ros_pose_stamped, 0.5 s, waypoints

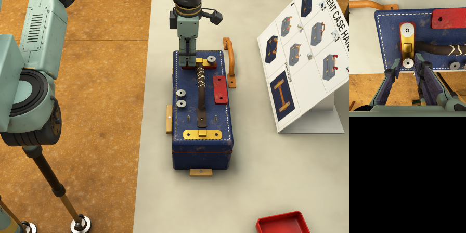R 609 221 967, 0 0 -100, -12 -99 0, 30. Base. Camera 521 -525 1639, 4 62 -78, 100 -8 -1
pose: {position: {x: 0.6090, y: 0.2209, z: 0.9671}, orientation: {x: 0.998, y: -0.060, z: 0.000, w: 0.002}}
gripper: {position: 0.0296}
base: {forward: 0.0000, left: 0.0000, turn_left: 0.000}

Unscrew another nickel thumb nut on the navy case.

pose: {position: {x: 0.6100, y: 0.2202, z: 0.9715}, orientation: {x: 0.819, y: -0.573, z: -0.001, w: 0.001}}
